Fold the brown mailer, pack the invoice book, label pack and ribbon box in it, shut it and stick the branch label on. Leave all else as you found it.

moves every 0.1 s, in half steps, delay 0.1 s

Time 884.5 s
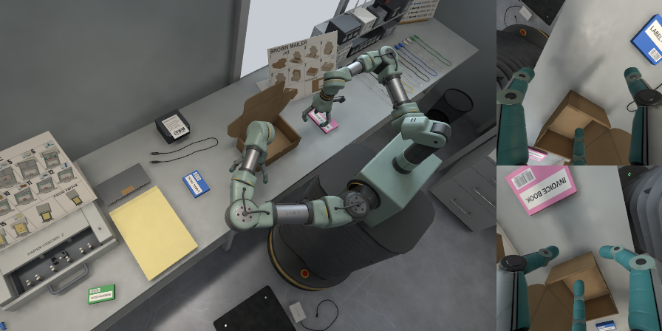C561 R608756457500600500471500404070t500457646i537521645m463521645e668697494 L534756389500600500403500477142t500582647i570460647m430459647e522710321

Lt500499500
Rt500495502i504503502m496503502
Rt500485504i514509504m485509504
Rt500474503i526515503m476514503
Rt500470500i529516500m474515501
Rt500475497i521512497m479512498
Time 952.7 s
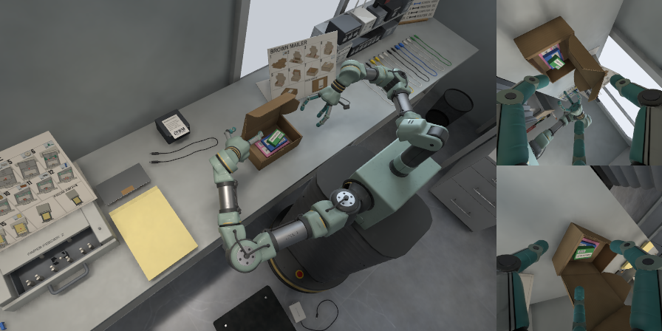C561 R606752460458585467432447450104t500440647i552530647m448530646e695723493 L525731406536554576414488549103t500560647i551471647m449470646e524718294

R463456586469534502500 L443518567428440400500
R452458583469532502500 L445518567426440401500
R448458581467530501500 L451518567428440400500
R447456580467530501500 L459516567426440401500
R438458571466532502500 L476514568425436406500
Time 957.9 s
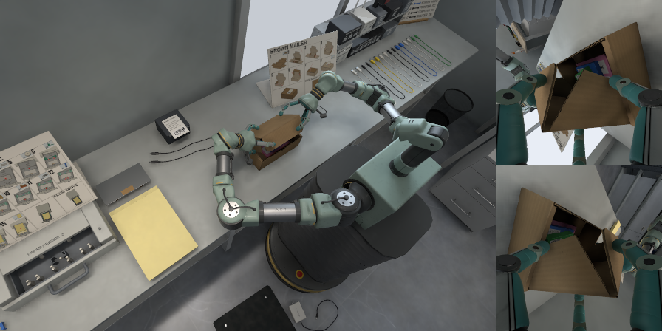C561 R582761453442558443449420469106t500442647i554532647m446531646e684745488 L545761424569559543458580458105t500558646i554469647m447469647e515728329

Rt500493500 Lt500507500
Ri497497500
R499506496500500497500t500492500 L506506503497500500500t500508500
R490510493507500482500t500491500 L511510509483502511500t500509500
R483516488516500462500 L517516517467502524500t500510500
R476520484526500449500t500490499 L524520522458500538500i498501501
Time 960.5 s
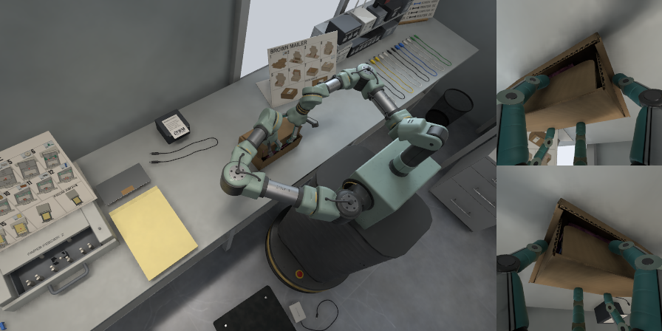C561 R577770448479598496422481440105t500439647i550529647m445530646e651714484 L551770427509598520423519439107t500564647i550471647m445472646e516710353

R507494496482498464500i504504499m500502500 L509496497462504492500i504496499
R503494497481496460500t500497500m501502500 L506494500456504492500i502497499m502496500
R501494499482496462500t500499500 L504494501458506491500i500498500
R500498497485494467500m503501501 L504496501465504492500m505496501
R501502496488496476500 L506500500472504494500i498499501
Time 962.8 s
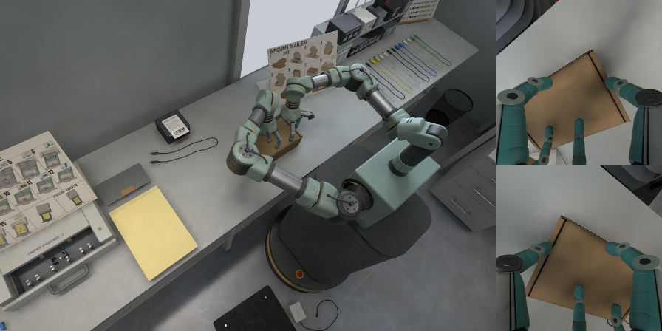C561 R579768447509598481421496439089t500447647i545525647m454527647e641709478 L550764426512598487419502442089t500553647i545474646m454473646e522700366

R518454516496502507500t500504500i490494500m510494500 L412470493522566543500t500495500i490506500m510506500
R524466527494502514500t500507500i489494500m510494500 L405478494522570546500t500493500i490506500m510506500
R529476536491504520500t500511500i489494500m511494500 L402480494523570547500t500489500i490506500m510506500
R533484540488504522500t500512500i489494500m511494500 L401482493523570547500t500488500i490506500m510506500e487484423
R538490542487504524500t500512500i489494500m511494500 L403482492525570546500t500488500i491505500m510506500
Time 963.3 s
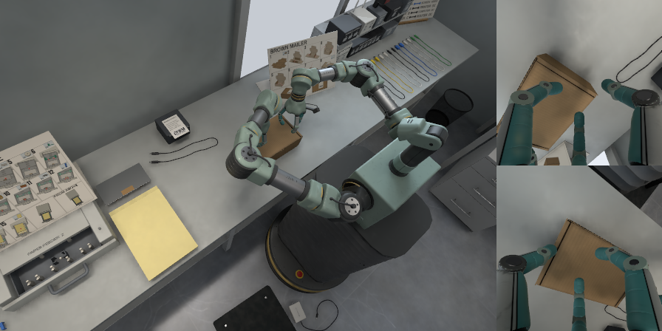C561 R581760450504598479421490440062t500455647i530517647m468519647e647705481 L533757425483599502404484478062t500545647i531482647m468482647e521692357

R539492543487504524500t500512500i490494500m511494500 L404488490525572546500t500488500i496503500m504502500
R539492543488504525500t500513500i495497500m510494500 L401494490525572546500t500488500i497502500m504502500
R538494544490504524500t500513500i496498500m505497500 L387510490526570547500t500492497i490506496m510506496
R538494544490504524500t500504499i497499499m502499499 L370524490526570547500t500497500i498501500m502501500
R538494544488504522500t500508497i488493495m511493495 L354540488526570547500t500493498i492504497m508505497e487578387
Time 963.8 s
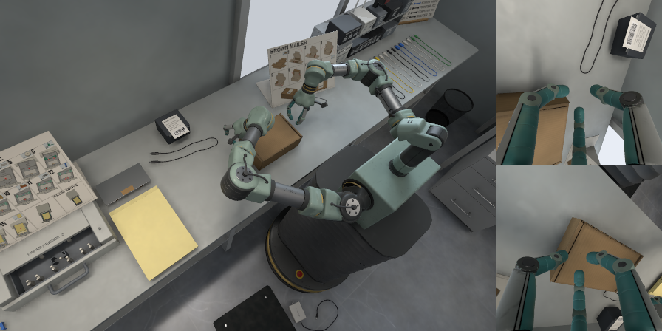C561 R587759457490595472422475443031t500472647i519511647m481511647e663711488 L515756425464589528410460514038t500528647i523487646m477486647e517694339

R538494544487506524500t500504500i499499500m501499500 L347552487525570546500t500486495i486508493m514508493
R539494546487506524500t500507498i493496497m507496497 L345560487525570546500t500499500i500500501m501500500
R538494544490504524500t500513494i486492491m514492491 L350562487525568546500t500505502i507496503m493496503
R535496539490504521500t500501500i501500500m500501500 L367554487522560540500
R528496531493502515500t500497503i508504504m493504504 L393542487519548534500
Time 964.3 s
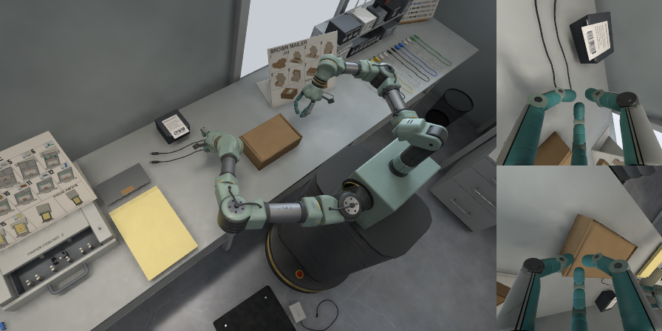C561 R594758466473590465425458449009t500484644i509505643m490505643e679717492 L485765424462569561442430543021t500521645i515491644m485491644e516708320

R520498520494502511500 L427522491514530523500
Ri506504503 L459508495
hold
hold
hold
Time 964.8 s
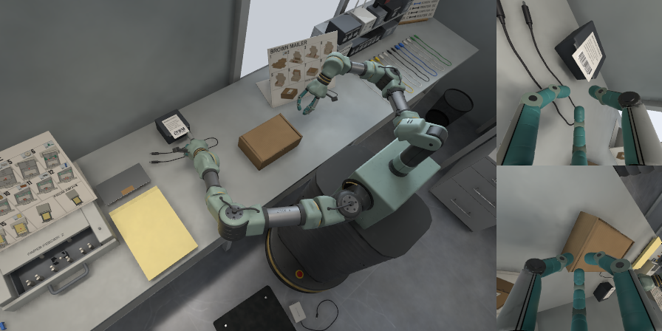C561 R597758470466586462428450451021t500481647i516509647m484509647e686720493 L471770423467558574463419547033t500525647i521488646m479488646e516713317

hold
L491510514
L478524527500502500500
L467538538
L461542543t500497500i498501500m502501500
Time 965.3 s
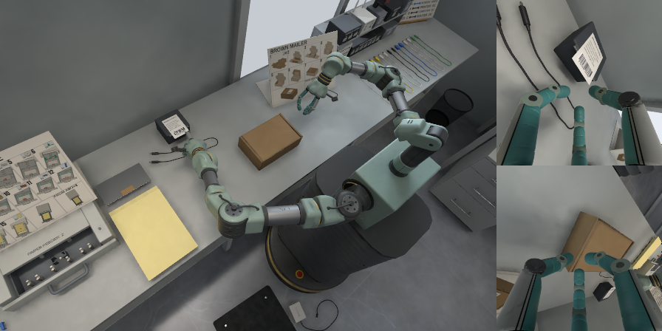C561 R597758470466586462428450451022t500481647i516509647m484509647e686720493 L469772425468558575464419547034t500525647i521488646m478488646e515714319

L458534549501502501500t500496498i495503498m505503498
L458524552t500497500i498501500m503501500
R503496497 L463512548t500498499i498501499m503501499
L473506541t500495498i494504497m506504497
L481500529t500499501i500500501m500500501
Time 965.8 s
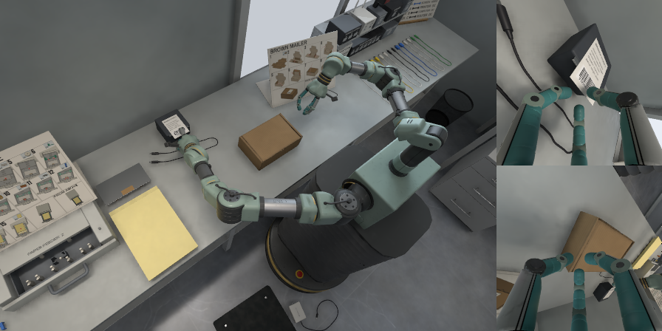C561 R597758470466586462428450451022t500481647i516509647m484509647e686720493 L461778434468558575464419547027t500522646i518489646m482489646e514719332

L487498521t500497499i496503498m504503498
L494496514t500501502i502499502m498499502
Lt500498499i497501499m503502499
Lt500493497i491505496m509505496
Lt500497501i498501501m502501501
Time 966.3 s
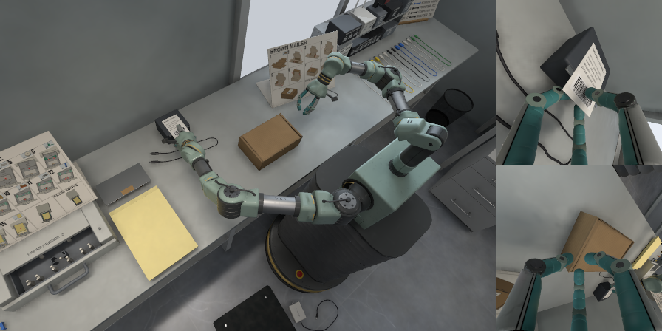C561 R597758470466586462428450451022t500481647i516509647m484509647e686720493 L458779438468557576464419547020t500519645i515491645m485491645e514723338

Lm500500502
Lt500506502i502499503m498499503
Lt500505501i499501502m502501502
Li497502501
Li496502500m504503500
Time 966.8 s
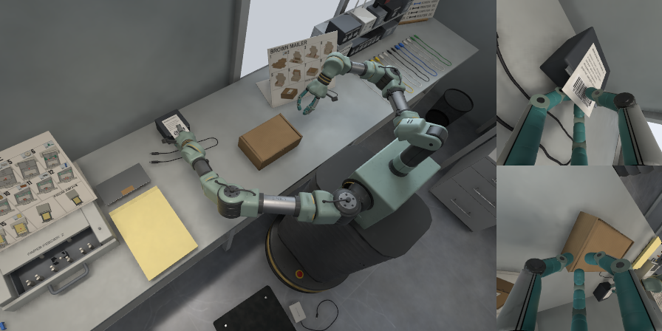C561 R597758470466586462428450451022t500481647i516509647m484509647e686720493 L458779438468557576464419547017t500519646i513492646m487493647e514723338

Li495503500m505503500
Li495503500m505503500
Li496503500m505503500
Li495503500m505503500
Lt500493497i492504495m508505495
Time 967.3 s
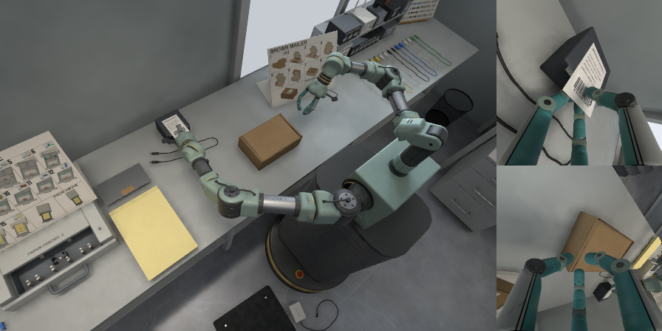C561 R597758470466586462428450451022t500481647i516509647m484509647e686720493 L458779438468557576464419547008t500521647i507496647m493497648e514723338

Lt500496500i496501499m503501499
Lt500495500
Lt500499499i493502497m508502496
Lt500497498i491504495m510504495
Lt500495497i489505494m512506494
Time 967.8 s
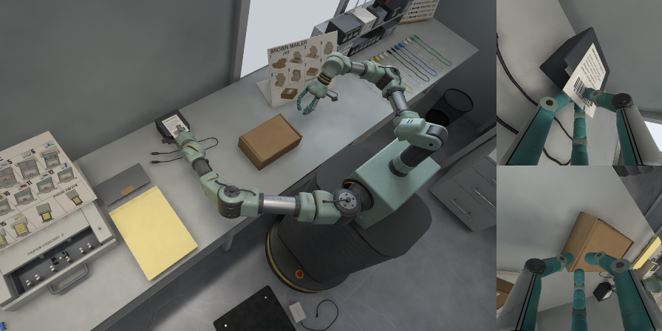C561 R597758470466586462428450451022t500481647i516509647m484509647e686720493 L458779438468557576464419546004t500517646i506498647m494498647e514723338

Li490504495
Lt500496499
hold
hold
L503490497t500495498i489503495
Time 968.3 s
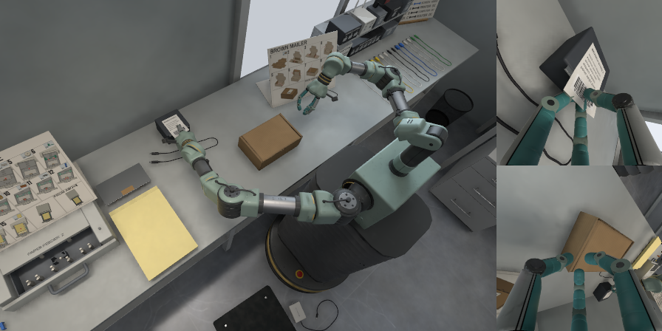C561 R597758470466586462428450451022t500481647i516509647m484509647e686720493 L458779438468557576465419546002t500516646i506500647m495500647e514723338

L504484496t500494498i488503494m513504493
L506476494t500494497i487504493m514505492
L507472493t500493497i486504492m515505491
L511464489t500493497i484505491m517506491
L516454482t500493497i483506490m517506490
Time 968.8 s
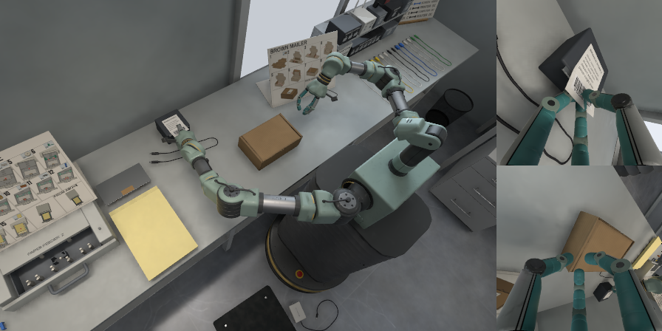C561 R596758470466586462428450451022t500481647i516509647m484509647e686720493 L458777438468558575464419547001t500514645i506499648m495500647e514721337

L522444476t500493497i482509489m518507489
L526444472i483507489
L530426468494500497500
L536404462490500493500
L547388462486500488500
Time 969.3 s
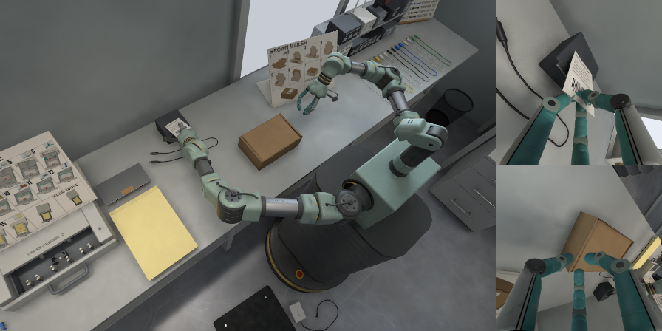C561 R597758470466586462428450451022t500481647i516509647m484509647e686720493 L461767433468558575464420547000t500513645i506500647m495501648e514715331

L563386464483500486500t500492496i481508488m520508487
L585404476483500488500t500490495i479509486m522509486e512428475
L606428492485500490500t500489494i477510484m523510484
L624454507487500493500
L631472517489500491500
